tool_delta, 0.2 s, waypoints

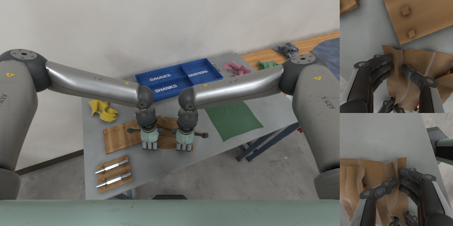R 66 662 287, 1 100 -1, -9 -1 -100, 0, tips 0 -5 138, 23 13 144, 0 13 144, -23 11 144. L -84 660 293, 1 100 -2, 9 1 100, 22, tips 0 20 144, 23 -20 146, 0 -20 146, -23 -20 146. Base. Head 0 54. Camera 678, 0 81 58, 100 0 0

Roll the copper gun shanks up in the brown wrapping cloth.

R500500503499499500510t500492506i500502502m500502502r500502502 L501499503502501500510t500506502i500497502m500498502r500498501 B500500500 E499500
